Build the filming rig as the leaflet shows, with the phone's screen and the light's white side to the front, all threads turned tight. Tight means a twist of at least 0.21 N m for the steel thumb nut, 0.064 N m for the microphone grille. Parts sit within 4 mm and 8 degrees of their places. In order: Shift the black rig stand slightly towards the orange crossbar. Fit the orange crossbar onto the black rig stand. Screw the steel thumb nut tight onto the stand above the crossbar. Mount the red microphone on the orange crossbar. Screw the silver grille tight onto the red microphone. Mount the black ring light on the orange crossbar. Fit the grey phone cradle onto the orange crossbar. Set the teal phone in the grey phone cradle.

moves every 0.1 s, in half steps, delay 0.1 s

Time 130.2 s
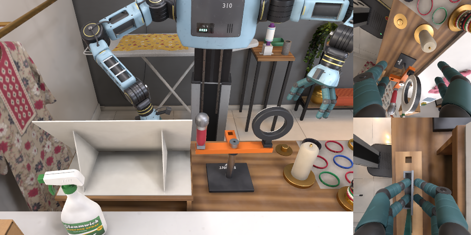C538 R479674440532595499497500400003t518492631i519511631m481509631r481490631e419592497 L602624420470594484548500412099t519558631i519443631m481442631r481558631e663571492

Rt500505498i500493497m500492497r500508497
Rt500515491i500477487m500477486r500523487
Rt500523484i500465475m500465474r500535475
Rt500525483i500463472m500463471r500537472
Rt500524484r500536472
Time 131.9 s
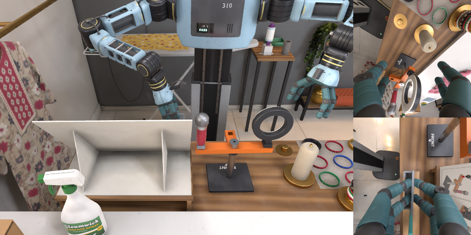C538 R497643440532595499499499400000t518495630i519508630m481507630r481493630e422586488 L602624420470594484548500412099t519558631i519443631m481442631r481558631e663571491

R624410459500494500500
R627420453
R629434442499496499500
R631450433499496499500
R627480426
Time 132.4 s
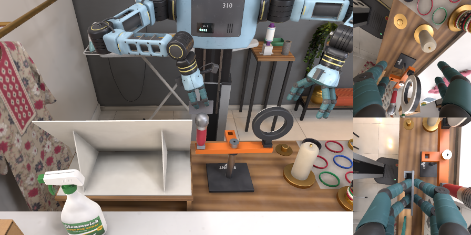C538 R523626430531595500503499400000t518495630i519508630m481507630r481493630e441582466 L602624420470594484548500412099t519558631i519443631m481442631r481558631e663571492

R617508425499496499500
R585534442
R551546462
R520538483
hold
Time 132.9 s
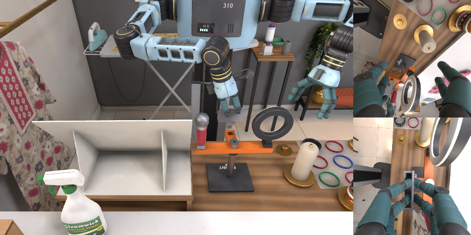C538 R543629418531595502505500400000t518495630i519508630m481507630r481493630e460583457 L603624420470594484548500412099t519558631i519443631m481442631r481558631e663571492

hold
hold
hold
hold
R496498502499500499500
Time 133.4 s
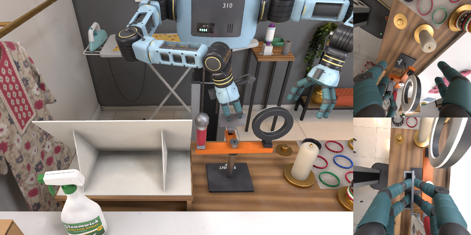C538 R543631418532595501505499400000t518495630i519508630m481507630r481493630e460584458 L603624420470594484548500412099t519558631i519443631m481442631r481558631e663571492

R496498502
hold
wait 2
Rt500523485i500464471
hold
hold
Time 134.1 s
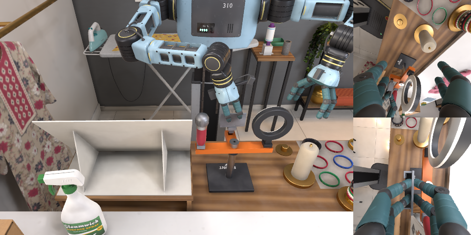C538 R543631417532595500505498400000t518495630i519508630m481507630r481493630e459584458 L603624420470594484548500412099t519558631i519443631m481442631r481558631e663571492

R496498504
hold
hold
hold
R499506504500502503500
R502512504500504503500
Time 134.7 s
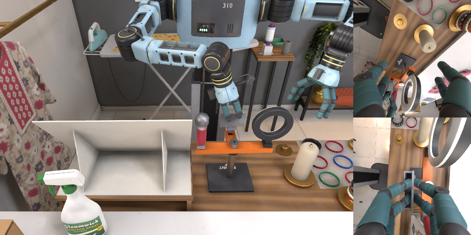C538 R542631418532595500505498400000t518495630i519508630m481507630r481493630e459584458 L603624420470594484548500412099t519558631i519443631m481442631r481558631e663571492

R502522504
R500528503
R497532503
R497530503
R497520503
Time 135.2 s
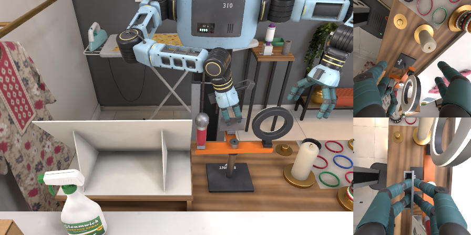C538 R543637418531595500503499400000t518495630i519508630m481507630r481493630e460586458 L603624420470594484548500412099t519558631i519443631m481442631r481558631e663571492

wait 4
R497502503
R497500503t500518490i500471481m500471481r500529481
Rt500506497i500489495m500489495r500511495
Rt500499500i500501500m500501500r500499500
R497500503t500497500i500503500m500503500r500497500
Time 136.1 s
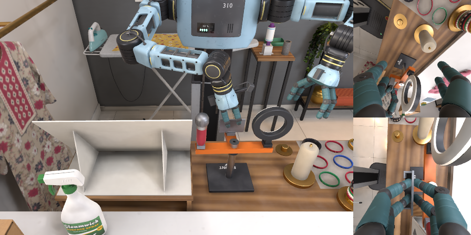C538 R543638418531595500503499400000t519493630i519509631m481508631r481492631e460586458 L603624420470594484548500412099t519558631i519443631m481442631r481558631e663571492

Rt500496500i500505500m500505500r500495500
Rt500490500i500510500m500510500r500490500
Ri500508500r500492500
Ri500504500m500505500
hold
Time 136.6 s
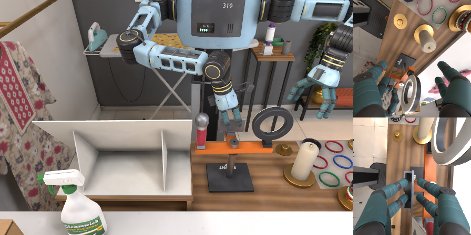C538 R543638418531595500503499400020t519483630i519518631m481518631r481483631e460586458 L603624420470594484548500412099t519558631i519443631m481442631r481558631e663571492

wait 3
R497494503
R490474502
R482450505500502500500t500496500i500504500m500504500r500496500
R467424513506516500500
R452408526511534499500
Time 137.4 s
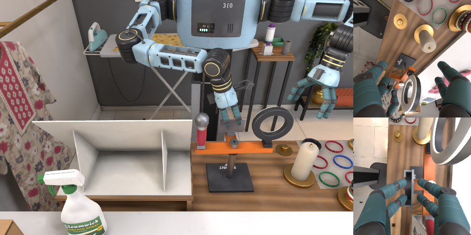C538 R541632418531595499501499400025t519479631i519521631m481520631r481479631e457584458 L603624420470594484548500412099t519558631i519443631m481442631r481558631e663571492

R420420543523562499500
R392446559531588499500
R374476561537604498500
R370496557540612498500
R372508548540614498500
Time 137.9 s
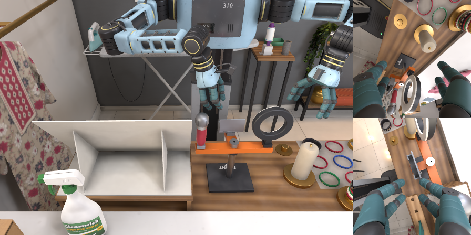C538 R523621427532595499453515413028t519478631i519522631m481522631r481478631e438580468 L602624420470594484548500412099t519558631i519443631m481442631r481558631e663571492

R376514544541616499500
R381520538541616499500
R384522535541616499500e428488591
R387524532542616498500
R385526531542616498500
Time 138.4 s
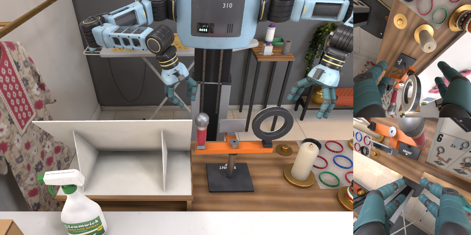C538 R498624434533594499407532480028t519478631i519522631m481522631r481478631e421580486 L602624420470594484548500412099t519558631i519443631m481442631r481558631e663571492

R385530528542614498500
R384532527541614499500
R384534524541614499500
R381536524541614499500
R375542524541614499500
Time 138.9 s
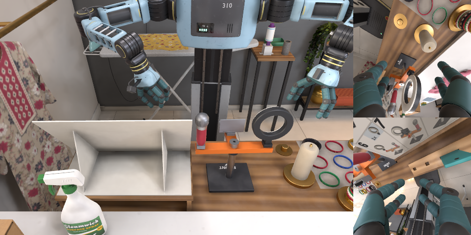C538 R475631439534594499427527562028t519478631i519522631m481522631r481478631e413578505 L602624420470594484548500412099t519558631i519443631m481442631r481558631e663571492

R371548523541612499500
R372558522538604500500
R382566520535592500500
R420566514524566500500
R459558509514540502500
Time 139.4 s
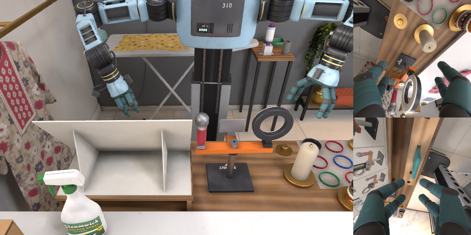C538 R450642443535594500490504599028t519478631i519522631m481522631r481478631e411576516 L602624420470594484548500412099t519558631i519443631m481442631r481558631e663571492

R489538503
R500520503501506501500
R503506503
hold
hold
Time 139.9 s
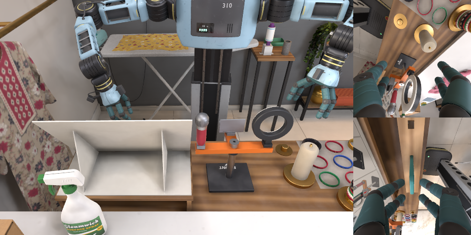C538 R447648443535594499503500600028t519478631i519522631m481522631r481478631e411577516 L602624420470594484548500412099t519558631i519443631m481442631r481558631e663571492

hold
hold
hold
R501498501
R503498500
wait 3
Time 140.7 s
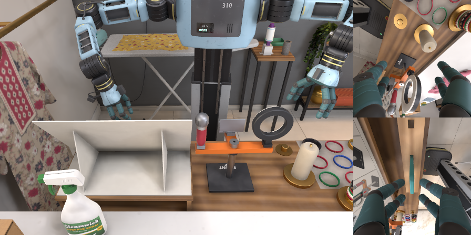C538 R447648443535594499503500600028t519478631i519522631m481522631r481478631e411577516 L602624420470594484548500412099t519558631i519443631m481442631r481558631e663571492

R507516501
R514534502
R521552500
R524560500
R524558500
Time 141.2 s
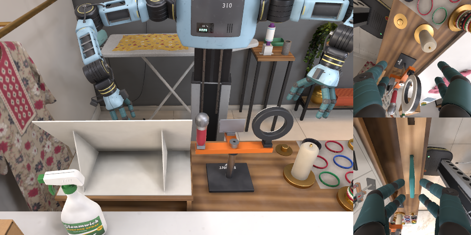C538 R450655443535594499503500600028t519478631i519522631m481522631r481478631e411579513 L602624420470594484548500412099t519558631i519443631m481442631r481558631e663571492

R520548502
R511530502
R506514503
hold
Rt500504500i500496500m500495500r500504500
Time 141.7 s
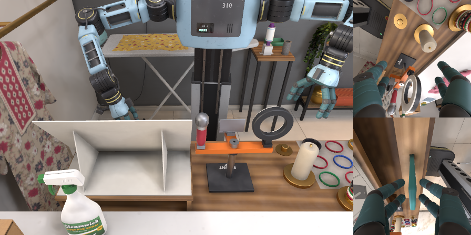C538 R452662443535594499503500600028t519478631i519522631m481522631r481478631e412582511 L602624420470594484548500412099t519558631i519443631m481442631r481558631e663571492

hold
Ri500496500m500495500r500504500
Rt500504500i500496500m500495500r500504500
Ri500496500m500495500r500504500
Rt500504500i500496500m500495500r500504500
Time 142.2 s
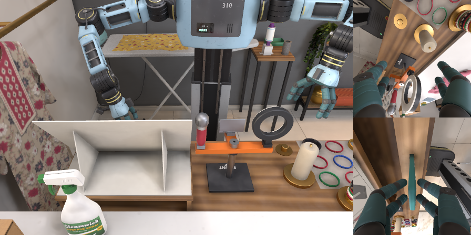C538 R452662443535594499503500600016t519484631i519517631m481515631r481484631e412582511 L602624420470594484548500412099t519558631i519443631m481442631r481558631e663571492

Rt500504500i500496500m500495500r500504500
Ri500496500m500495500r500504500
Rt500499500i500496500m500500499r500504500
Ri500496500m500500499r500499500
Rt500503499i500497499m500493498r500505498
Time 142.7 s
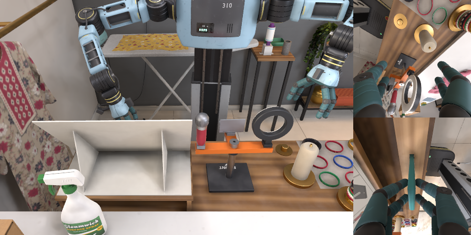C538 R452662443535594499503500600011t519485631i519512631m481513631r481486631e412582511 L602624420470594484548500412099t519558631i519443631m481442631r481558631e663571492

Rt500510497i500488495m500484494r500514494
Rt500515494i500480489m500477489r500523489
Rt500515493i500478488m500476487r500524488
hold
hold
R499480501m500476487
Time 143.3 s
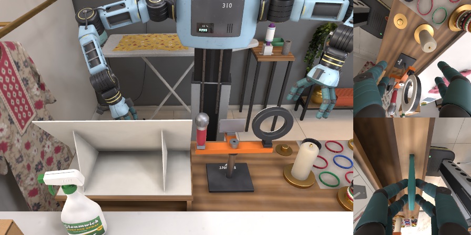C538 R452662443535594499503500600006t519488630i519511630m481510631r481488631e412582511 L602624420470594484548500412099t519558631i519443631m481442631r481558631e663571492

R501460501
R517436499
R538420500
R571414497e501484484
R600412494500498500500
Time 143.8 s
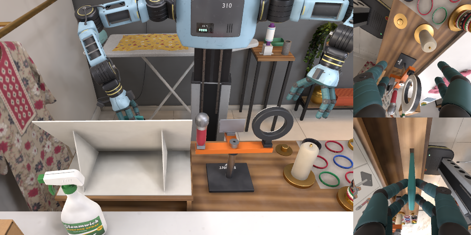C538 R457650442534594499503500600006t519488630i519511630m481510631r481488631e412579512 L602624420470594484548500412099t519558631i519443631m481442631r481558631e663571492

R623416490
R633418488
R635422485499498499500
R637424484
R636426481499498499500e543502396
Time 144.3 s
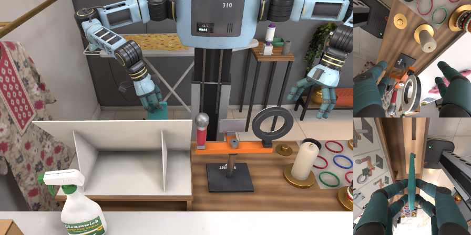C538 R483634440534594499501500600006t519488630i519511630m481510631r481488631e415580499 L602624420470594484548500412099t519558631i519443631m481442631r481558631e663571491

R639428478e553494389
R636428475
R636428472499498499500
R634426468
R633426467499498499500
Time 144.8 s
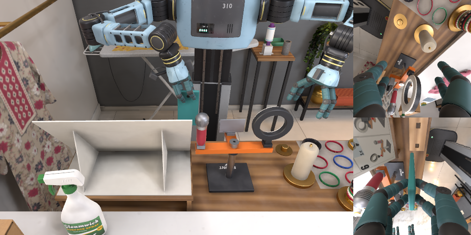C538 R514618433534594499500501600006t519488630i519511630m481510631r481488631e429578476 L602624420470594484548500412099t519558631i519443631m481442631r481558631e663571492

R630424464
R626420460499498499500
R617418452
R604420448
R576448455
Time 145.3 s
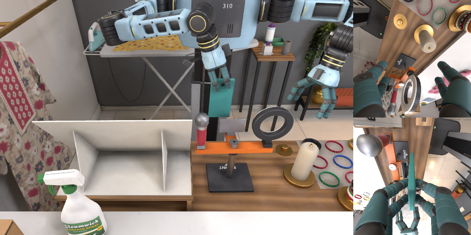C538 R537604425533594500499500600006t519488630i519511630m481510631r481488631e452570459 L603624420470594484548500412099t519558631i519443631m481442631r481558631e663571492

R544480467
R516500482
hold
R496502499
hold
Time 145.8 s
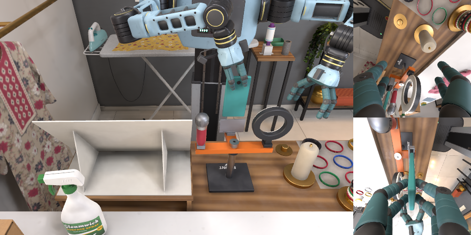C538 R543602420534594500499501600006t519488630i519511630m481510631r481488631e459568457 L602624420470594484548500412099t519558631i519443631m481442631r481558631e663571492

hold
hold
hold
hold
Rt500513494i500479489m500475486
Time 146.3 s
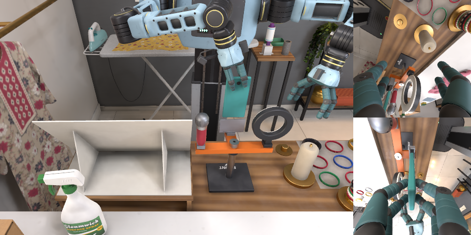C538 R543602420534594499499501600006t519488630i519511630m481510631r481488631e459568457 L603624420470594484548500412099t519558631i519443631m481442631r481558631e663571492

hold
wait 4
R496496504
hold
hold
hold
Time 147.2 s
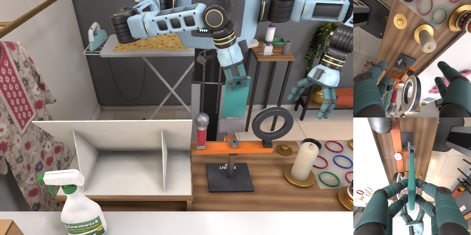C538 R543602420534594499499501600006t519488630i519511630m481510631r481488631e458568457 L603624420470594484548500412099t519558631i519443631m481442631r481558631e663571492

R497504503500498500500
R496510504501498499500
R496518502
R496524502
R497526500
R497528503
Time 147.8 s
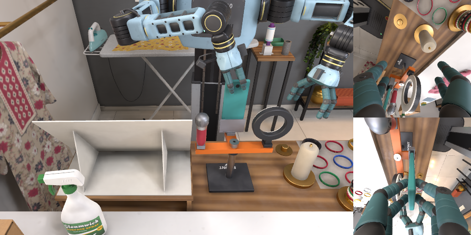C538 R542606420535594500498500600006t519488630i519511630m481510631r481488631e458571457 L603624420470594484548500412099t519558631i519443631m481442631r481558631e663571492

R497528503
R497532503
R497536503
R497536503
R497532503
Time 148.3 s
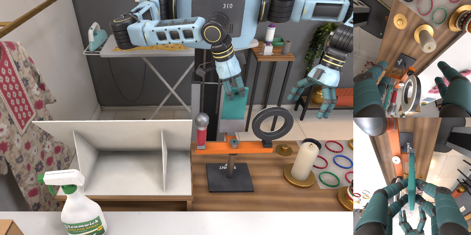C538 R542613420535594500498500600006t519488630i519511630m481510631r481488631e457574457 L603624420470594484548500412099t519558631i519443631m481442631r481558631e663571492

R497526503
R497516503
hold
hold
hold
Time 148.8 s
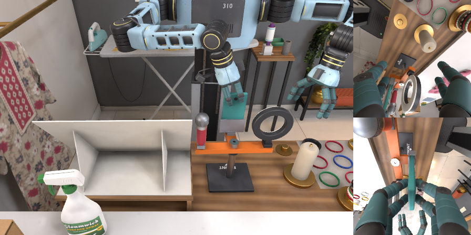C538 R542616420535594500498500600006t519488630i519511630m481510631r481488631e457575457 L603624420470594484548500412099t519558631i519443631m481442631r481558631e663571492

hold
R499502501t500510496i500484492m500480489r500518491
Rt500503499i500494498m500493497r500506498
Rt500499500i500501500m500501500r500499500
Rt500497500i500503500m500503500r500497500
Rt500495500i500505500m500505500r500495500
Rt500491500i500510500m500512500r500491500
Rt500493500i500508500m500510500r500493500
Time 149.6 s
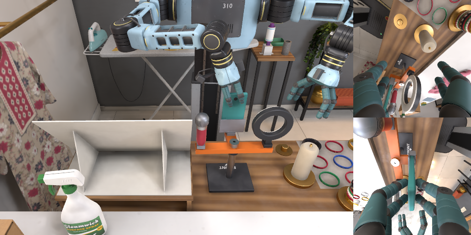C538 R542616420535594500498500600015t519484630i519515631m481514631r481483631e457576457 L603624420470594484548500412099t519558631i519443631m481442631r481558631e663571492

Rt500496501m500506500r500496500
hold
R497496503
hold
hold
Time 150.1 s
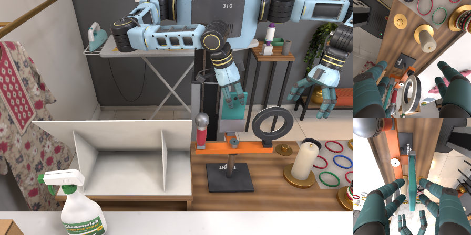C538 R542616420535594500498500600028t519478631i519522631m481522631r481478631e457576457 L603624420470594484548500412099t519558631i519443631m481442631r481558631e663571492

R497494503
R489476503
R479452502t500494500i500506501m500506500r500494500
R466424504t500484500i500516501m500516500r500484500
R454406509i500515500
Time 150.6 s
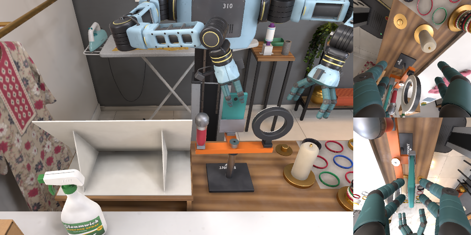C538 R541612420535594500498500600034t519475631i519525631m481525631r481475631e455573458 L603624420470594484548500412099t519558631i519443631m481442631r481558631e663571492

R430402523
R412408534
R413426537
R429446530
R458468519
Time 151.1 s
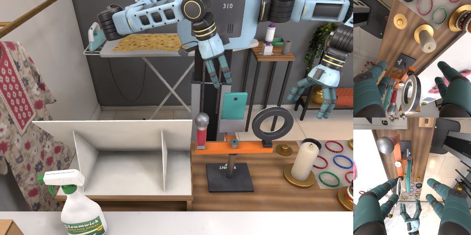C538 R526594424535594499499501600059t519462631i519538631m481538631r481463631e444567463 L602624420470594484548500412099t519558631i519443631m481442631r481558631e663571492

R481484509501498501500
hold
hold
hold
hold
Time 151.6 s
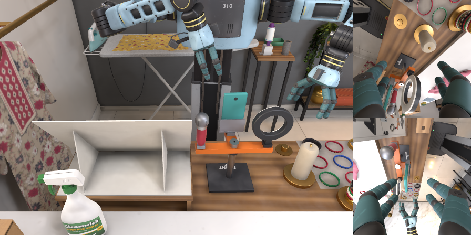C538 R523591426535594500498500600059t519462631i519538631m481538631r481462631e443566464 L603624420470594484548500412099t519558631i519443631m481442631r481558631e663571492

hold
hold
hold
hold
hold
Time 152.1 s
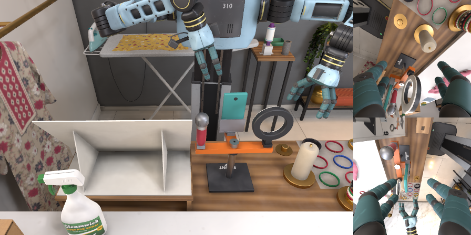C538 R523591426535594500498500600059t519462631i519538631m481538631r481462631e443566464 L603624420470594484548500412099t519558631i519443631m481442631r481558631e663571492

hold
hold
hold
hold
hold
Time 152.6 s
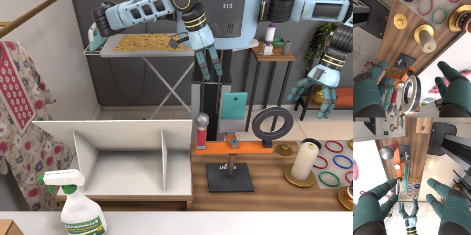C538 R523591426535594501498500600059t519462631i519538631m481538631r481462631e443566464 L603624420470594484548500412099t519558631i519443631m481442631r481558631e663571492

done
